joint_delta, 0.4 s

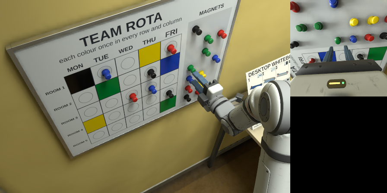R joints 11 25 131 -33 -70 -77, 649 -2 1164, 94 33 -1, -1 1 -100, 35. Torso joints 576. Camera 19 246 1880, 63 -5 -78, -13 -99 -4

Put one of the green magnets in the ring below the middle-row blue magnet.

R513508477486510513500
